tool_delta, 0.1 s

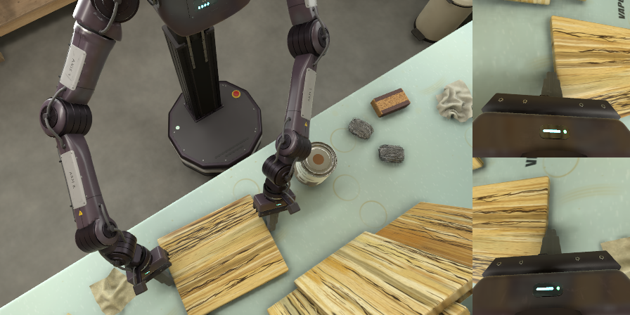R -192 1048 -38, 44 81 -39, -82 18 -54, 0. L 104 1048 115, -3 79 -61, -93 -25 -28, 0. Camera 1067, 0 95 30, 100 0 0

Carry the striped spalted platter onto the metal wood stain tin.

R503488499502500500500 L502511500499500500501
